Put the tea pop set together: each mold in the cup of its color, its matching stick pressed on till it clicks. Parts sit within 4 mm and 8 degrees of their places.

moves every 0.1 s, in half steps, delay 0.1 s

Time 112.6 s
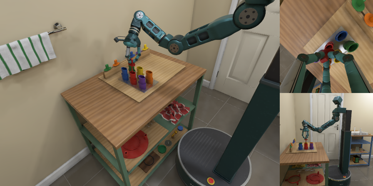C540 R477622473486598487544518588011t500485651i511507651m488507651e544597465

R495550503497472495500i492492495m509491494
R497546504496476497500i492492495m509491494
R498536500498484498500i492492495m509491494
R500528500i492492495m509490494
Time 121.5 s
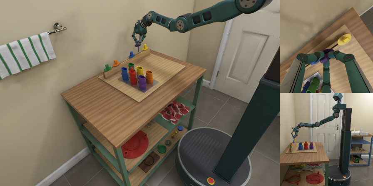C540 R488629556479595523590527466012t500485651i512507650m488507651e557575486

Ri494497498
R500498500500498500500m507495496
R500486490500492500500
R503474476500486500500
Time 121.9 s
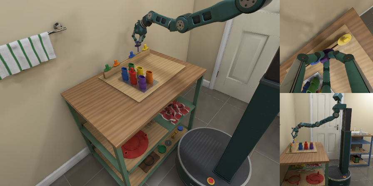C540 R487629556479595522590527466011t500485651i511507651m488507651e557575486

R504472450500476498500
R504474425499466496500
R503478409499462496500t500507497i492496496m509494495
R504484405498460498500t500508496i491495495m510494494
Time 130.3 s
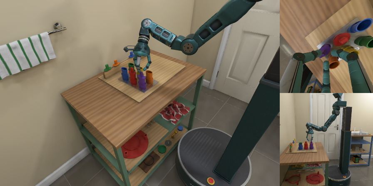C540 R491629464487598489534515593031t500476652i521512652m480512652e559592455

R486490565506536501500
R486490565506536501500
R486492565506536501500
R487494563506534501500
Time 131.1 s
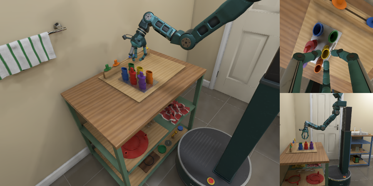C540 R485626490484599503575510566031t500476652i521512652m480512652e559589462

R498510510502508500500
hold
hold
hold
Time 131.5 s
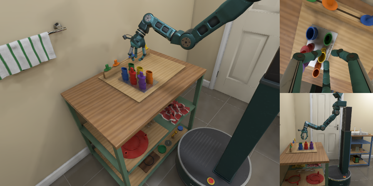C540 R485628493484599506579509560031t500476652i521512652m480512652e559589462

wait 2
Re500508500
R500498500
Re498516502
Re495518503
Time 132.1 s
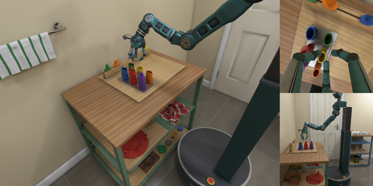C540 R485628493484599506579509560031t500476652i521512652m480512652e559590462

Re495522503
Re495520503
Re493524503
Re493526505
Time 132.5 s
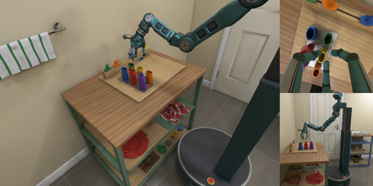C540 R485628493484599506579509560031t500476652i521512652m480512652e558594463

Re491526506
Re491528506
R500498500e488528508
Re488528508
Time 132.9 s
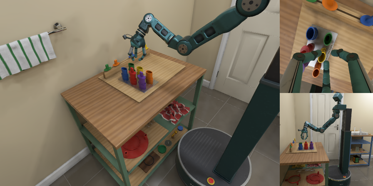C540 R485628493484599506579509560031t500476652i521512652m480512652e556599464

Re488528508
Re488528508
Re488528508
Re488526510
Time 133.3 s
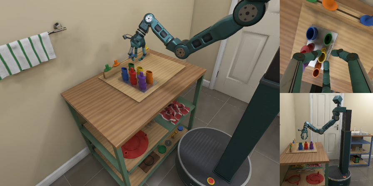C540 R485628493484599506579509560031t500476652i521512652m480512652e554605466

Re488526510
Re486524509
Re486524509
Re486524509
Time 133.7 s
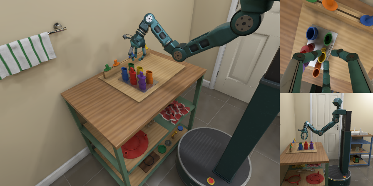C540 R485628493484599506579509560031t500476652i521512652m480512652e551610468

Re486522509
Re486522509
Re488520508
R500502500e488518508
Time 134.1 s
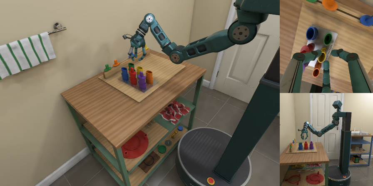C540 R485627493484599506579509560031t500476652i521512652m480512652e548615470

Re491514506
Re491514504
Re493510505
Re493510505
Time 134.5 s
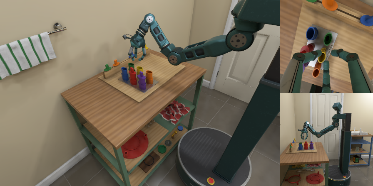C540 R484628493484598506579509560031t500476652i521512652m480512652e546618472

hold
Re496508501
hold
hold
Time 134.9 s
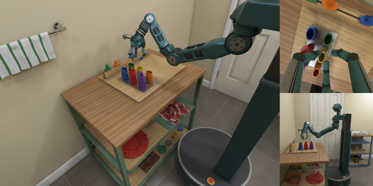C540 R484627493484599506579509560031t500476652i521512652m480512652e545619473

hold
hold
R500502500
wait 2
R498494508502508500500
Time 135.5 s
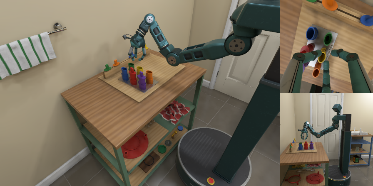C540 R484628493484599506579509560031t500476652i521512652m480512652e545620473

R496488518502516500500
R491488535504524501500
R489494551506530501500
R488500559506534501500
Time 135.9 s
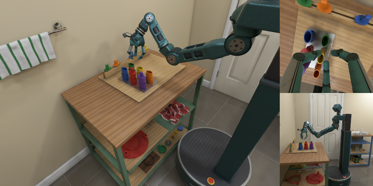C540 R484626497485598509585509552031t500476652i521512652m480512652e544618474

R487502561506536501500
R485504562506538501500
R485506560508538502500
R485508560508536502500
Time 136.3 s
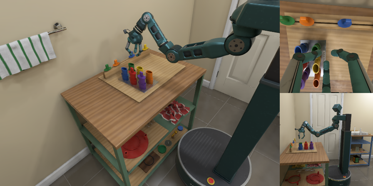C540 R481626510487598516595508529031t500476652i521512652m480512652e544615475

R485508560507536504500
R485508562505538503500
R485510560506538501500
R485510560508536502500
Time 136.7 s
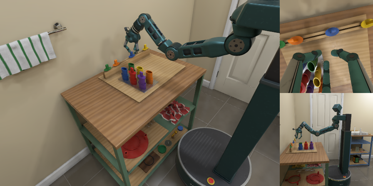C540 R478628522491597523600508503031t500476652i521512652m480512652e543612477

R485512560508536502500
R486510558508536502500
R486510554506534501500
R489512541506526501500
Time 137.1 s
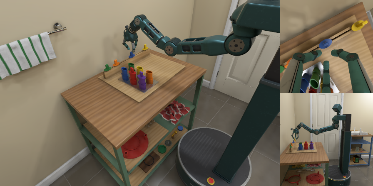C540 R475630535498596528597509478031t500476652i521512652m480512652e541604478

R494510527504518501500
R495506513
hold
R500502500
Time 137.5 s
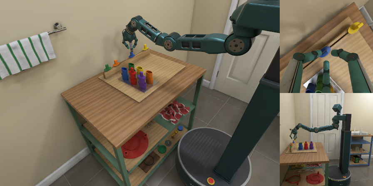C540 R474632542502595531593510464031t500476652i521512652m480512652e539597479

hold
R500504498
R500516498
R500532498502498502500t500502500i498499500m501499500
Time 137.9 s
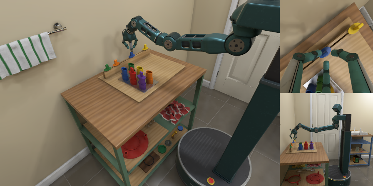C540 R474632542501595531593510465031t500476652i521512652m480512652e539598479

R500542500t500503499i496498499m503498499
R500544500t500502500i498499500m501499500
R500536500t500501500i498499500m501499500
R500528500t500504499i494497498m505497498
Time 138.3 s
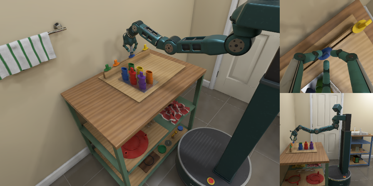C540 R474640542500595531593511465026t500478652i518511652m481511652e540603478

R500514500t500500501i500500501m499500500
Rt500504499i495497498m504498499
Rt500500501i501501501m499501502
Rt500502499i497498499m502499500
